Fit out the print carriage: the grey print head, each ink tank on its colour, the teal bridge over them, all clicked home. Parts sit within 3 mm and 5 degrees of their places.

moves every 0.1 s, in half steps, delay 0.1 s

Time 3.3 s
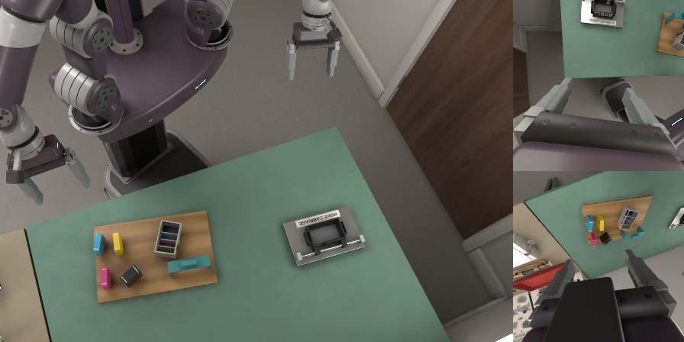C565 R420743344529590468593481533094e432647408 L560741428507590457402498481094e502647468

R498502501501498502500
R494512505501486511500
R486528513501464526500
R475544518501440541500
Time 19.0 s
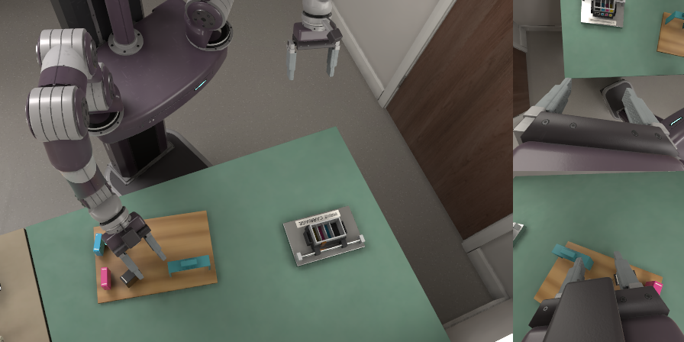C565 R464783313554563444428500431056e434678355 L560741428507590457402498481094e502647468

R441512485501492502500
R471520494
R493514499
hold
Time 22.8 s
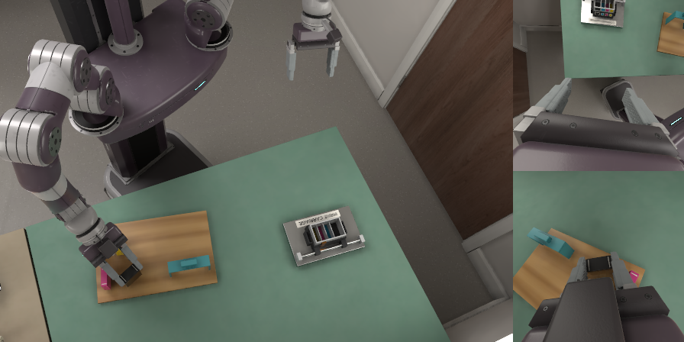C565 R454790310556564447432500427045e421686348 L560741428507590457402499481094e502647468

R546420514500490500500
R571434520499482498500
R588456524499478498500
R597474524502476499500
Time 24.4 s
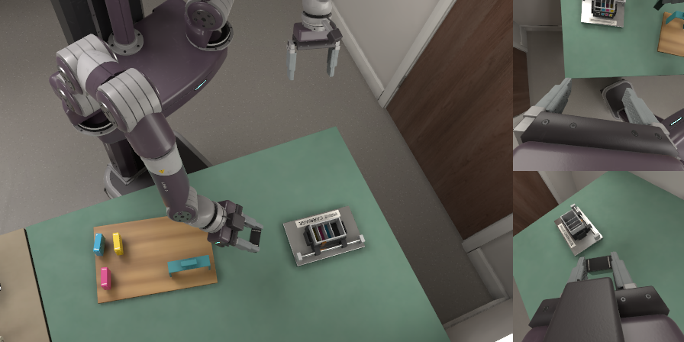C565 R532774331576565490487500401045e463675362 L560741428507590457402499481094e502647468

R598500528499476498500
R599500529499478498500
R599500529499478498500
R598500528499478498500
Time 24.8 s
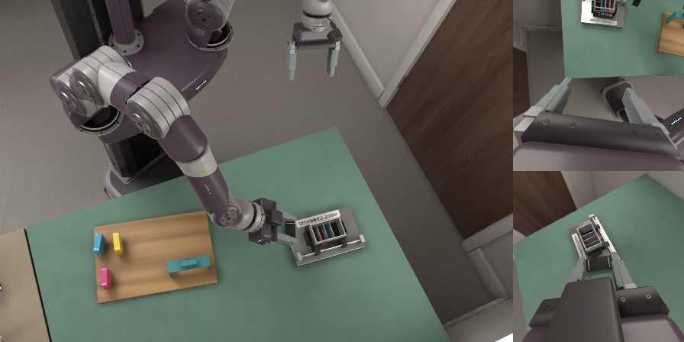C565 R554774337576565503504499400045e475681363 L560741428507590457402499481094e501647468

R600500527499476498500
R600500527501476497500
R596500527501478497500
R588502524499480498500
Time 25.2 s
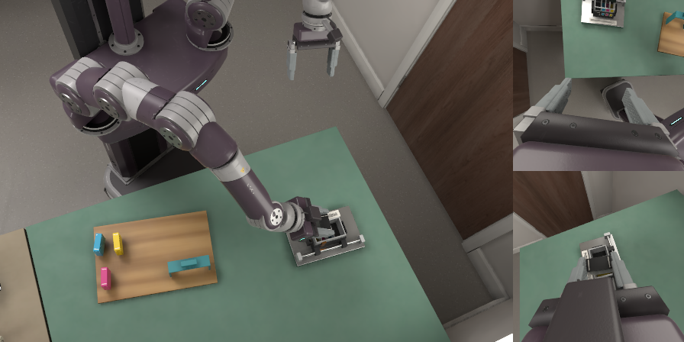C565 R576775343575565516522500402045e486691363 L560741428507590457402499481094e501647468

R558512515499488498500
R524522509
R506516504
R498504501499498498500
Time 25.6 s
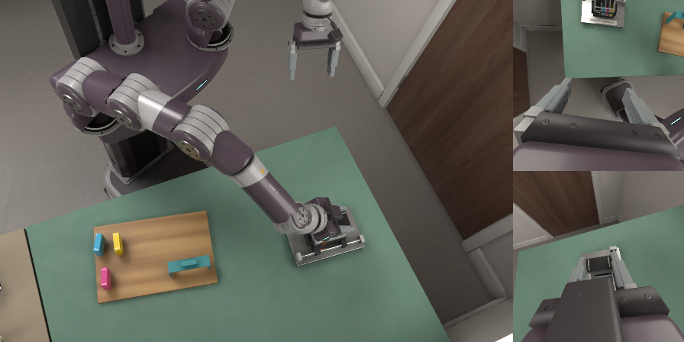C565 R586779346573564522529499404045e493703363 L560741428507590457402499481094e501647468

hold
hold
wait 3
R496496500
hold
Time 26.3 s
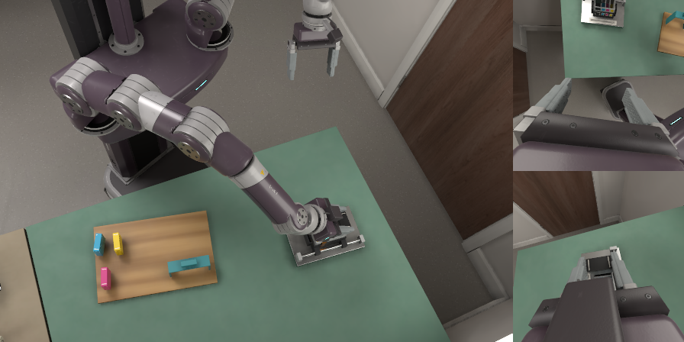C565 R586779346573564522530499404045e493704363 L560741428507590457402499481094e501647468

hold
hold
R496504502
R497512503503502501500
R497516503
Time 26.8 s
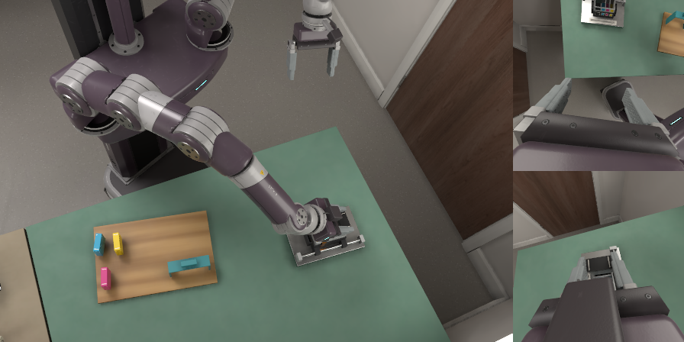C565 R586779346573564522530499404045e493704363 L560741428507590457402499481094e501647468

R496516502
R498516501
R498516501
R496520502
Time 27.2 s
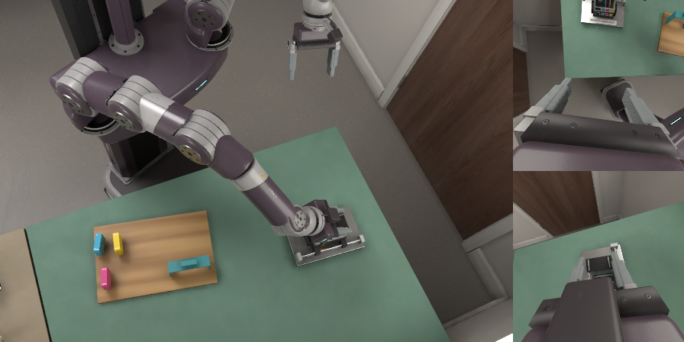C565 R586783346573564522529500404045e494706363 L560741428507590457402499481094e501647468

R496522500
R497524499
R498524501
R498520501
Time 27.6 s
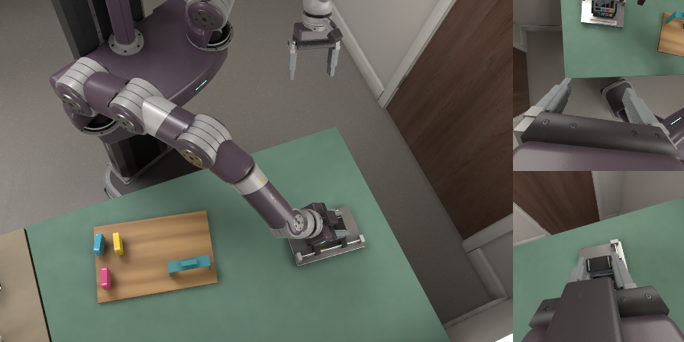C565 R586789346573564522529500404045e495710362 L560741428507590457402499481094e501647468

R496524502
hold
R498520501
R498512501
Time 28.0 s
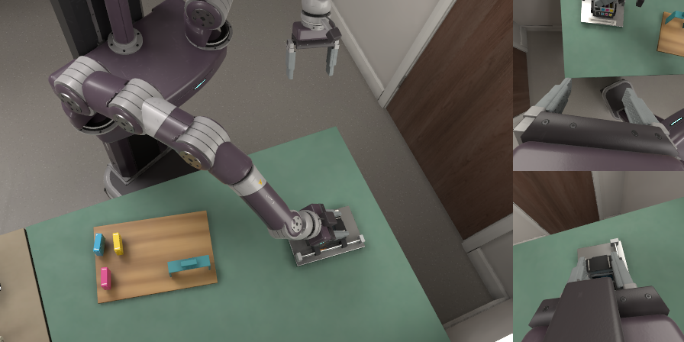C565 R586789346574563522529500404045e495712362 L559741429507590457402499481094e502647468

R498502501
hold
hold
hold
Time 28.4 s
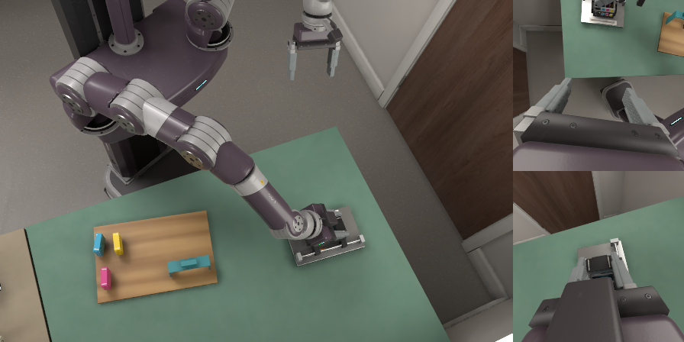C565 R586789346573564522529500404045e495711362 L560741428507590457402498481094e502647468

R498502501501500502523
hold
hold
hold
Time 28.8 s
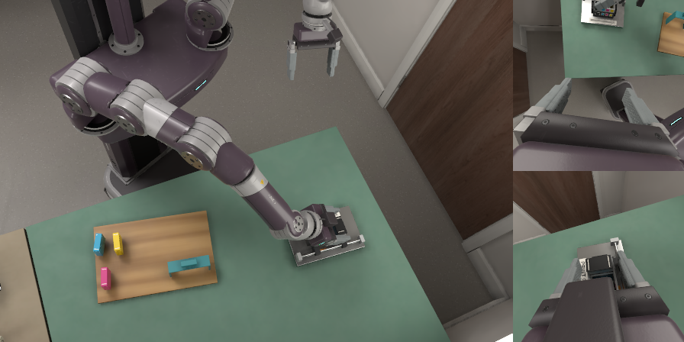C565 R586790346573565523529501404068e495712362 L560741428507590457402499481094e502647468

hold
hold
hold
R496484500
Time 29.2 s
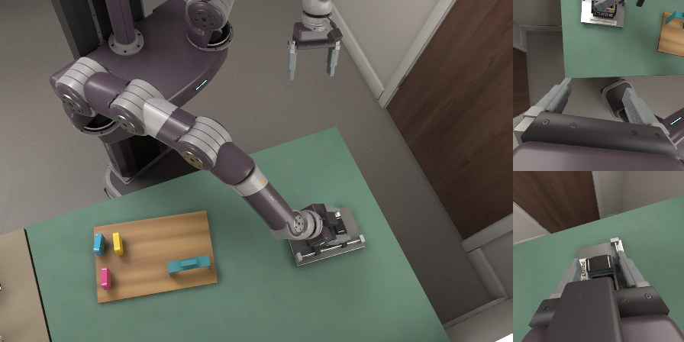C565 R586790346573565523529501404068e495711362 L560741428507590457402499481094e501647468

R487468500
R457464498499502498500
R428466496499504498500
R407478494500504500500
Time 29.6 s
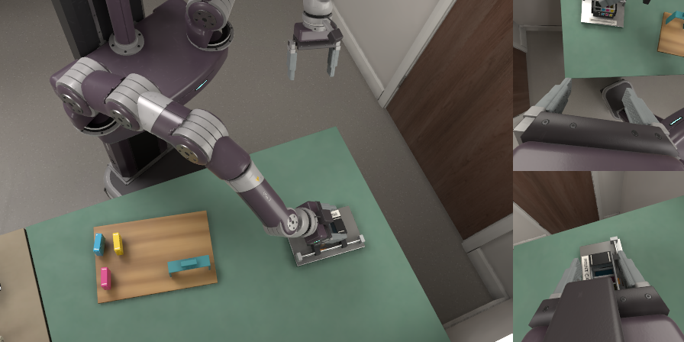C565 R580784346574564521528500404068e493704362 L560741428507590457402498481094e501647468

R397494492500504500500
R396500493502504499500
R397502492502504499500
R397502492500504500500
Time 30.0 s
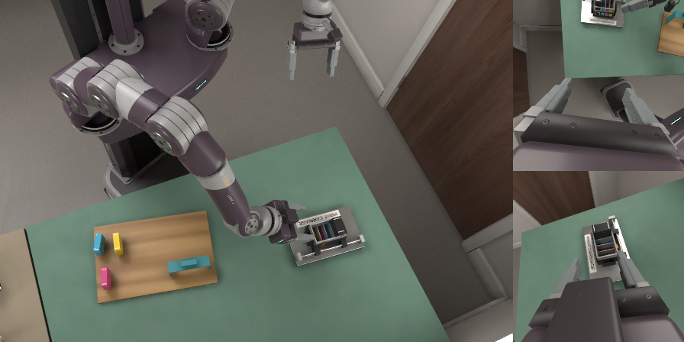C565 R559782344576563518524500403068e483692360 L560741428507590457402498481094e502647468

R396500493500504500500
R396500495502506499500
R398502494502506499500
R397502492502504499500
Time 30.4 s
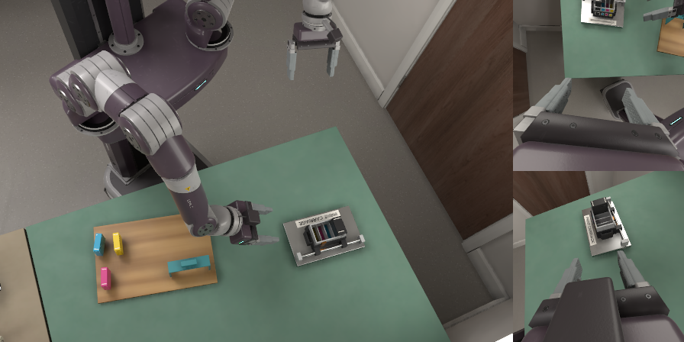C565 R537782342577562515519500402068e472685356 L560741428507590457402498481094e502647468

R397500492500504500500
R397500492499504498500
R398500494501504497500
R398500494502506499500
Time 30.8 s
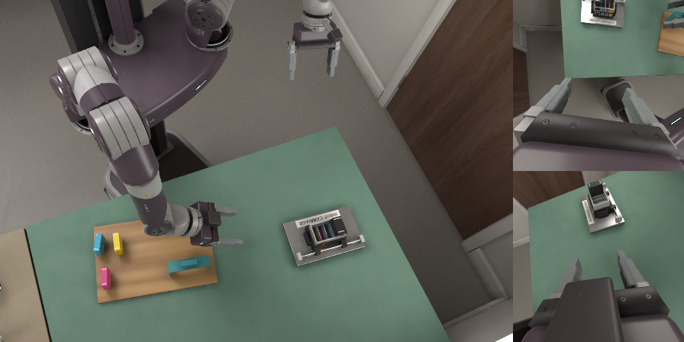C565 R514782339579561512515499401068e459682352 L560741428507590457402498481094e502647468

R397500492500506500500
R397500492500504500500
R400500493502504499500
R400502493501506497500
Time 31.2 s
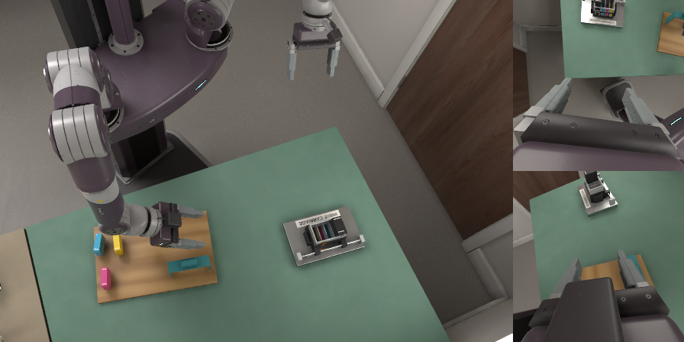C565 R492782337580560509511500401068e444680348 L560741428507590457402498481094e502647468

R398502494499506498500
R399500491500504500500
R399500491500504500500
R399500491500506500500
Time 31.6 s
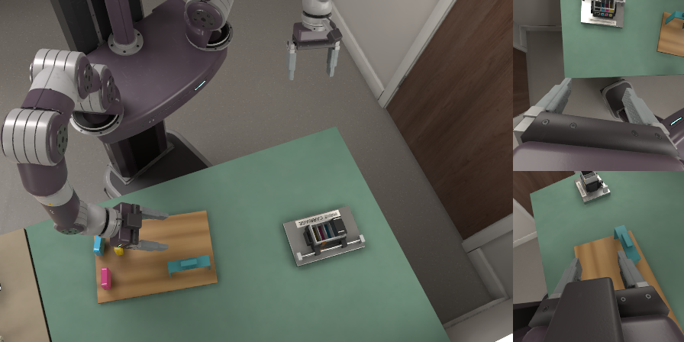C565 R470783335581559505507499400068e426681345 L560741428507590457402499481094e502647468

R399500491502506499500
R399500491502504499500
R399502491500504500500
R402502492500504500500
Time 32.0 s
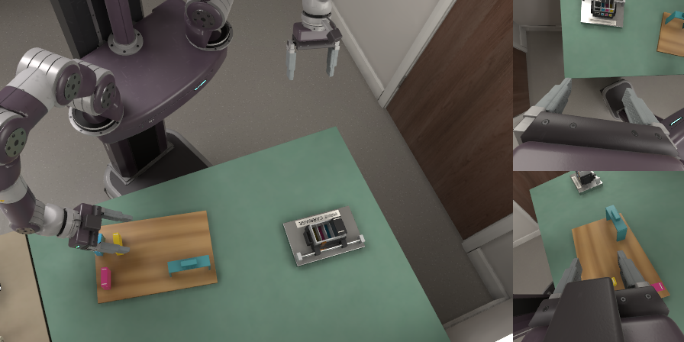C565 R448783333582557502502500400068e408682347 L560741428507590457402499481094e502647468

R409502493500504500500
R438512495500504500500
R471522498
R490516498
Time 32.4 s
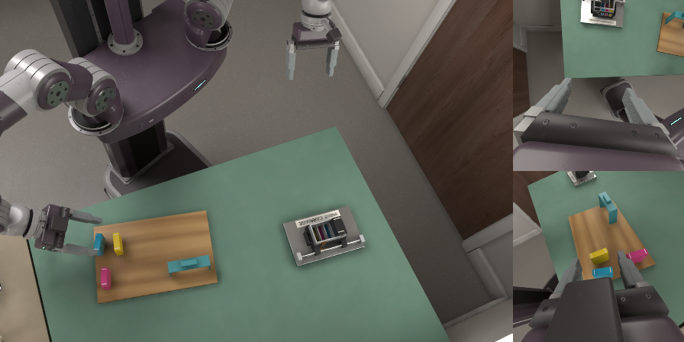C565 R432785332582557499499500400068e395685350 L559741428507590457402499481094e502647468

R498504501
hold
hold
hold
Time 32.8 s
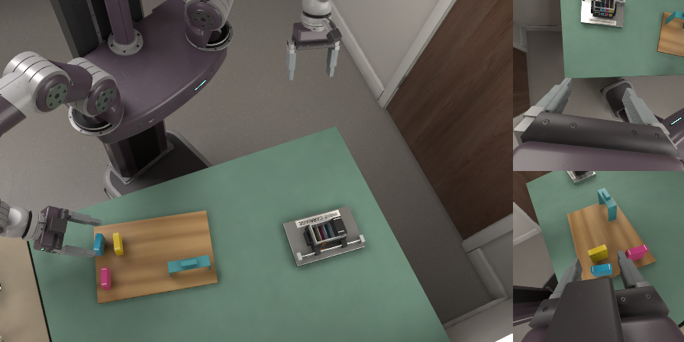C565 R431786332582557499499500400068e393687349 L560741428507590457402499481094e502647468

hold
hold
R503500501
hold
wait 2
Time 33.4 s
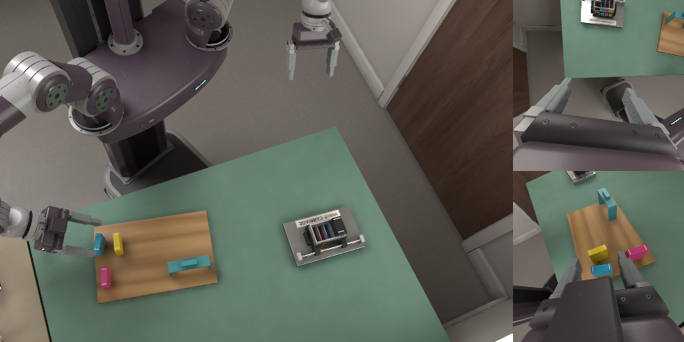C565 R431786332582557499499500400068e394687349 L560741428507590457402499481094e502647468

R499506503
R499518503
R498528501
R498534501
R501530502500500500500
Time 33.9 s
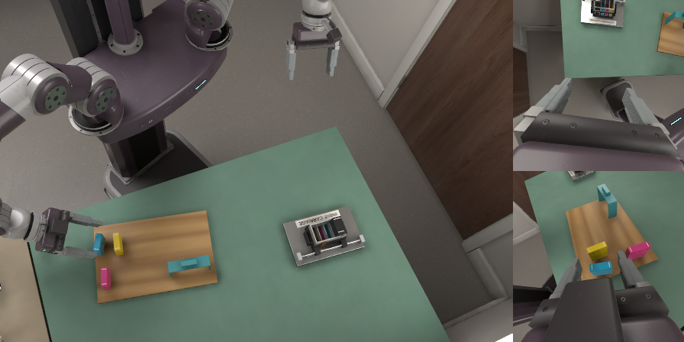C565 R431790332582557499499500400068e392690347 L560741428507590457402499481094e502647468

R502522504
R501510502
hold
hold
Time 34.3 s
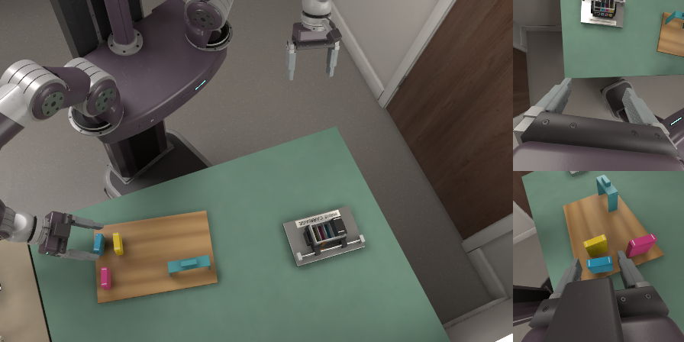C565 R431795332582557499499500400068e391695346 L559741428507590457402499481094e502647468

R501498502500500500460
R501498502500500500460
R501498502500500500460
R501500502500500500490
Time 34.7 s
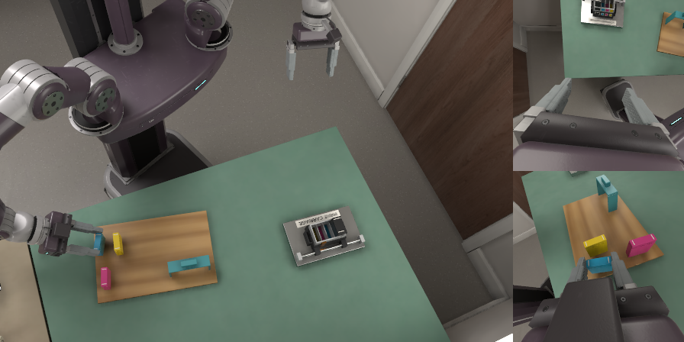C565 R431795332582557499499500400045e391695346 L559741428507590457402499481094e502647468

R501500502500500500490
R501498502500500500490
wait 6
R500482500
R501462502
R505436502
R515418504500498500500
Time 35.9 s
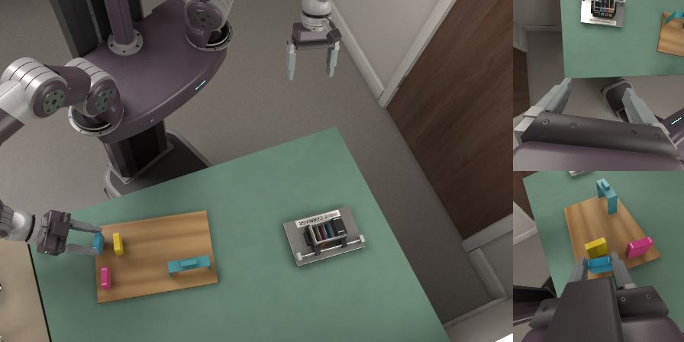C565 R431791332582557499499500400045e392691347 L559741428507590457402499481094e502647468

R547434507500496500500
R581460509499494498500
R601482509501494497500
R603494510502494499500
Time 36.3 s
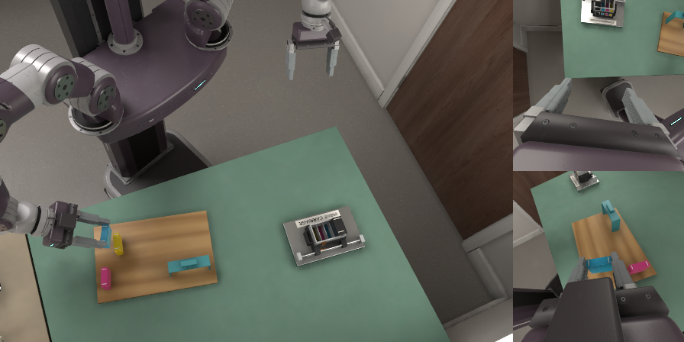C565 R440778333582558501501500400045e402679351 L559741428507590457402499481094e502647468

R603496510500494500500
R602496511497494499500
R602498513499494498500
R602498513499494498500
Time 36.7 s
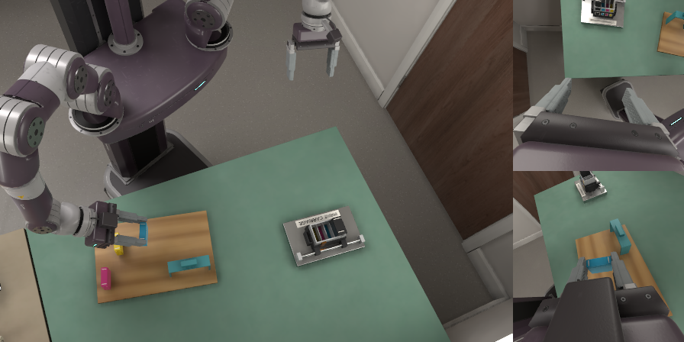C565 R463777334582558505506500400045e418677348 L560741428507590457402499481094e502647468

R603498510499494498500
R603496510500494500500
R602496511500494500500
R602498511499496498500
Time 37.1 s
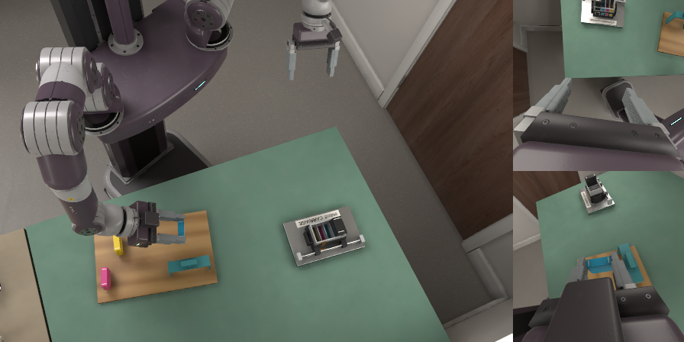C565 R486777336581558510511500401045e436677348 L560741428507590457402499481094e502647468

R602498511499496498500
R602496511499494498500
R603496510499494498500
R603498510500494500500
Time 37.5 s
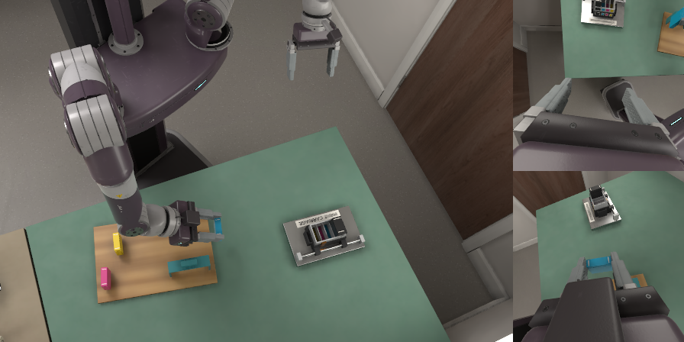C565 R509777338581557513516500401045e452678351 L560741428507590457402499481094e502647468

R602498511500494500500
R601496509499494498500
R603496508499494498500
R603496508499496498500
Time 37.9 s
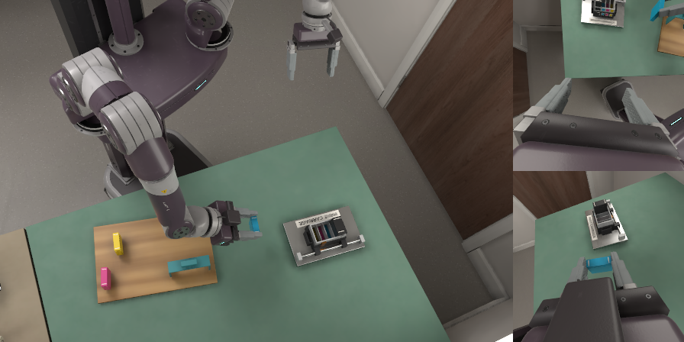C565 R532777340580558517521501402045e465681355 L560741428507590457402499481094e502647468

R603496510499496498500
R603496510500494500500
R603496510500494500500
R601498509499494498500
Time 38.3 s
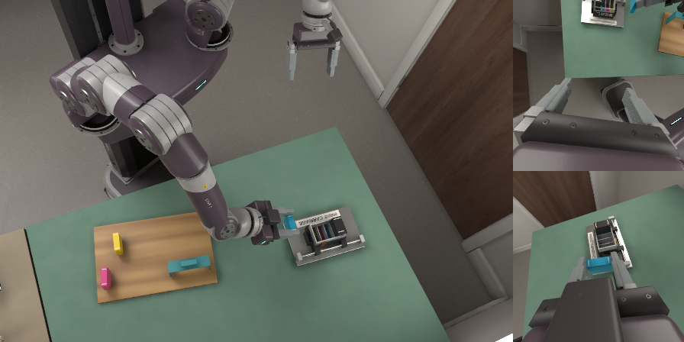C565 R555777342579558521525501403045e477687358 L560741428507590457402499481094e501647468

R601496509499496498500
R594498508499496498500
R560512506
R523522503
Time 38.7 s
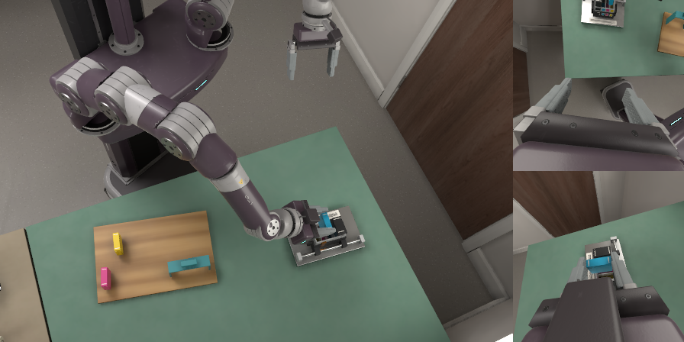C565 R576777344578558525530501405045e488697360 L560741428507590457402499481094e501647468

R504516500
hold
hold
hold
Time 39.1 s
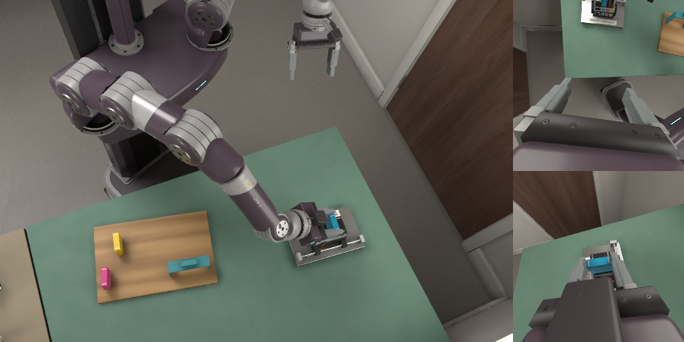C565 R580780345578557525530500404045e490702360 L560741428507590457402499481094e501647468

hold
hold
R496498500
hold
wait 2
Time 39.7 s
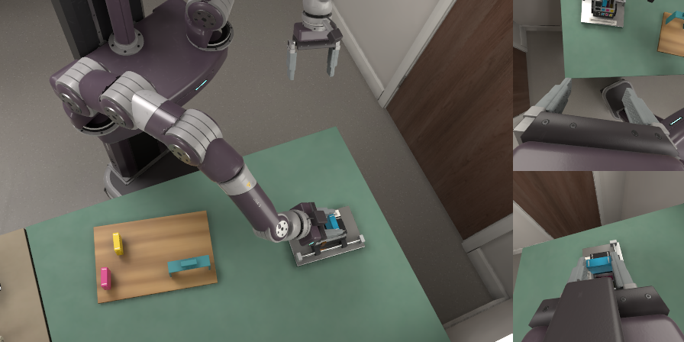C565 R579780345578557525530500405045e490702360 L560741428507590457402499481094e501647468

R499504498
R499510498499498498500
R500514500
R498516501
R498520501
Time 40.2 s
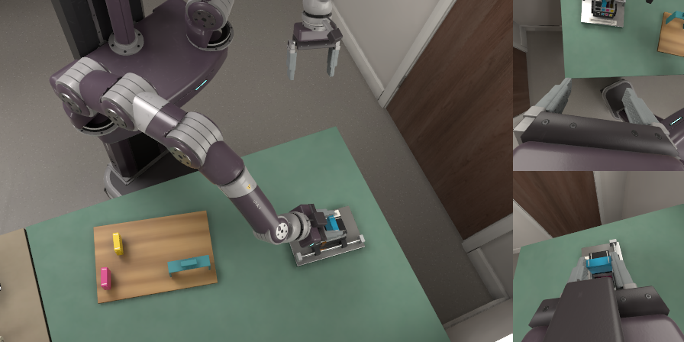C565 R580782344578557525531500405045e490704359 L560741428507590457402499481094e501647468

R498522501
R496528502
R497526499
R497520499
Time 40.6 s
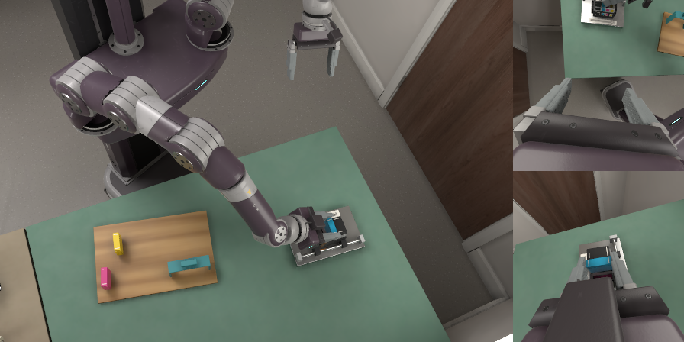C565 R580788345578557525531500405045e491708359 L560741428507590457402499481094e501647468

R496520500
hold
hold
R498508501
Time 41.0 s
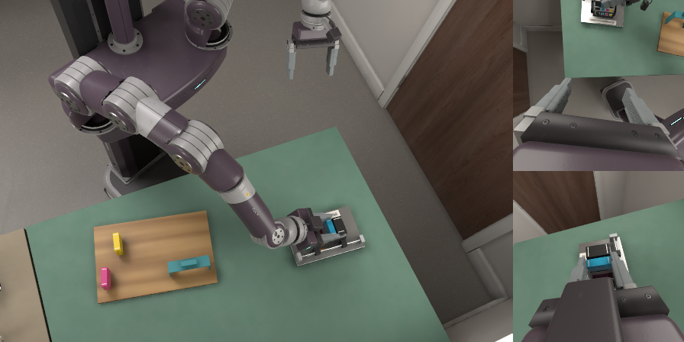C565 R580789345579555525531500405045e492711358 L559741429507590457402499481094e502647468

R498498501
hold
hold
hold
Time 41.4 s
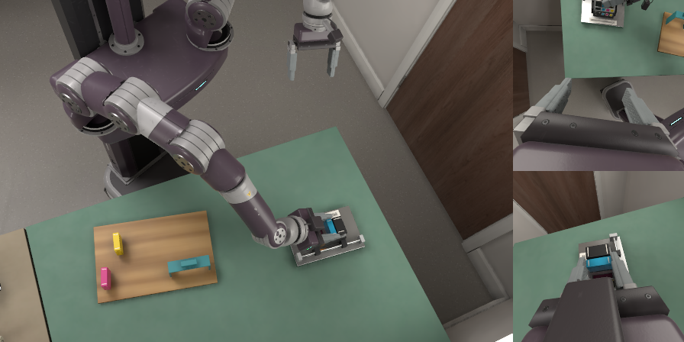C565 R580789344578556525531500405045e491709359 L560741428507590457402498481094e502647468

R497500499499500503523
hold
hold
hold
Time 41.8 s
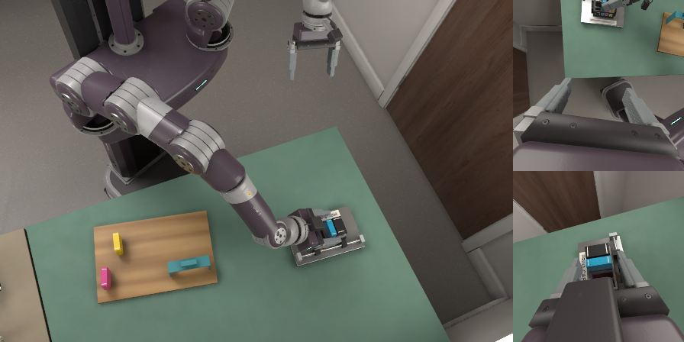C565 R580789344578557525531500405068e492710358 L560741428507590457402499481094e501647468

hold
hold
R496482500
R488466499
R459464492500502500500
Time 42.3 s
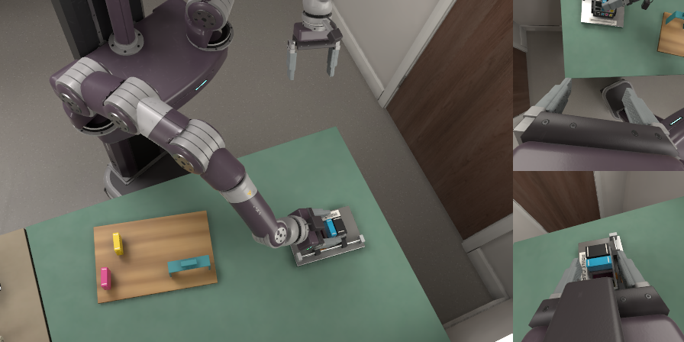C565 R580788344578558525531500405068e491708359 L560741428507590457402499481094e501647468

R427468485
R408480481502502499500
R400494478502504499500
R398500478
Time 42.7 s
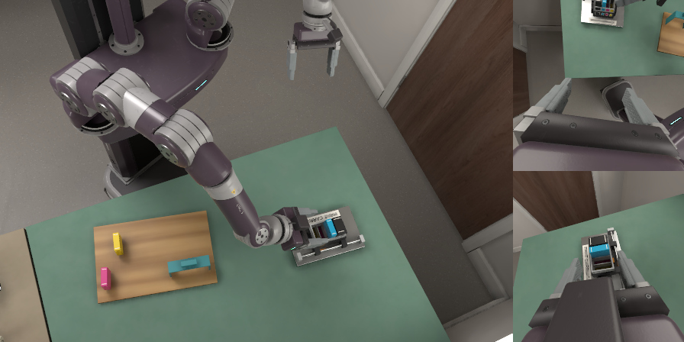C565 R567782341579557523529500404068e484697357 L560741428507590457402498481094e501647468

R398502478500502500500
R398502478500502500500
R398500478501502502500
R398500478501502502500
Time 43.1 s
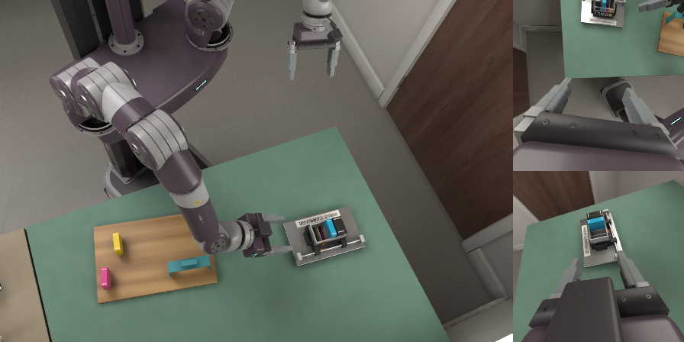C565 R545782336580557521526500403068e473691351 L560741428507590457402498481094e502647468

R398500478500502500500
R399502480500502500500
R400502478500502500500
R400502478501502502500
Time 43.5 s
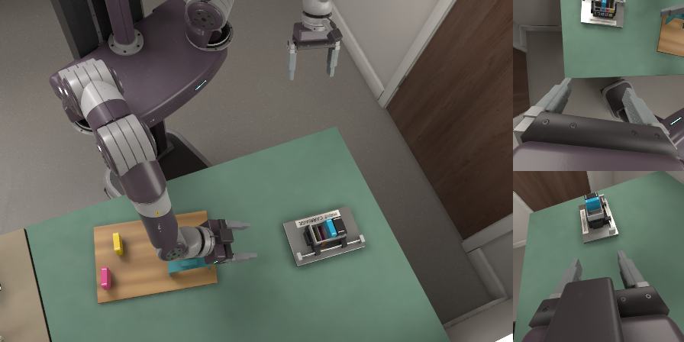C565 R523782331580557519523500403068e460687346 L560741428507590457402499481094e502647468

R398500478501504502500
R398500478
R400502479500502500500
R400502479500502500500
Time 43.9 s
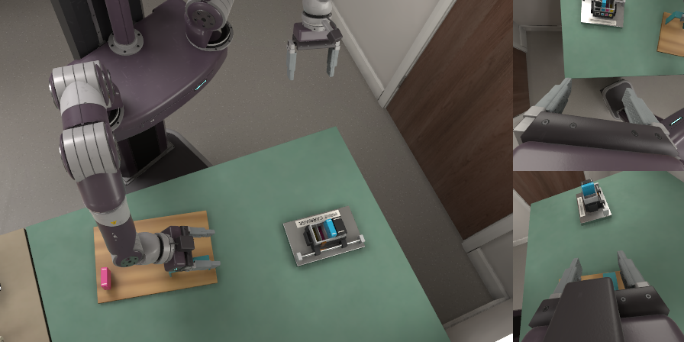C565 R500782325580557517521500402068e446685341 L560741428507590457402499481094e502647468

R400502478500504500500
R400500478
R398500478501502502500
R398500478501504502500
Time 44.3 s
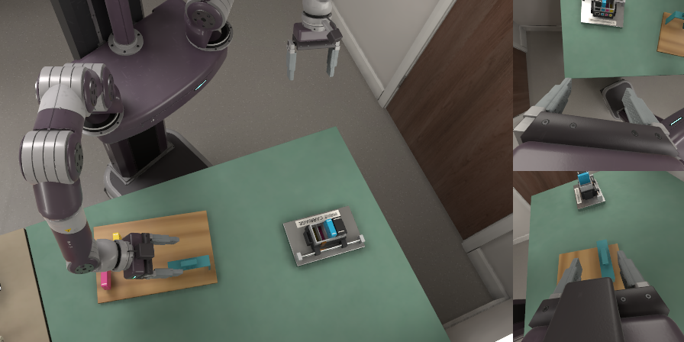C565 R479783320581556515518500402068e430686338 L560741428507590457402499481094e502647468

R400500478
R400500479500502500500
R401500477498504501500
R402502479
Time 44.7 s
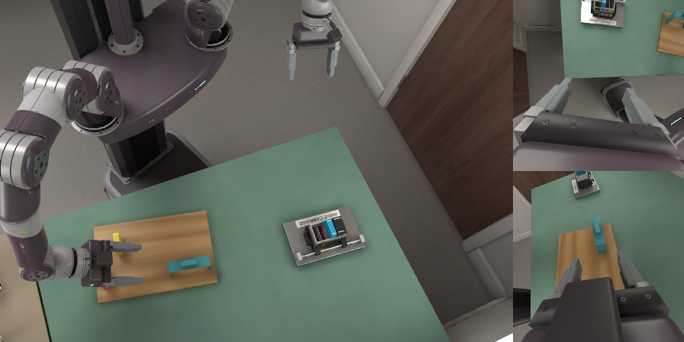C565 R457783315581557513516500401068e415688338 L560741428507590457402499481094e502647468

R409502480501502502500
R439512486
R471520494
R491516500
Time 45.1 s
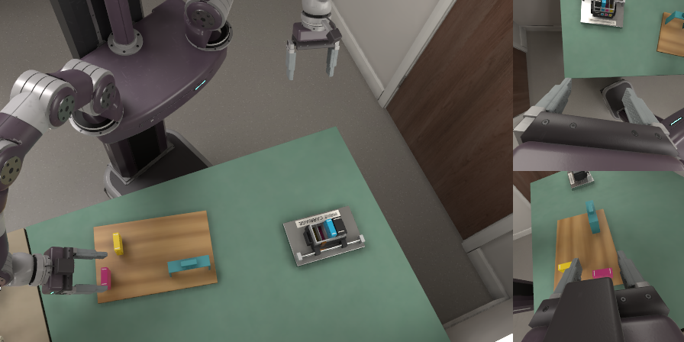C565 R438784311581557511514500401068e404692338 L559741428507590457402499481094e502647468

hold
hold
hold
hold
